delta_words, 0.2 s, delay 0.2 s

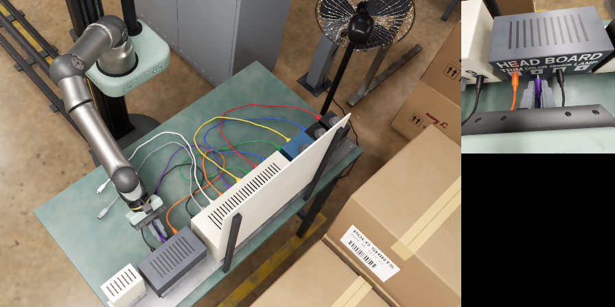R -119 1375 503, 46 73 -50, -74 0 -67, 12. Camera 2336, 6 86 51, 100 -7 0

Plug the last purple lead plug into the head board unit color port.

R right 9 near 9 ccw 1 close 12
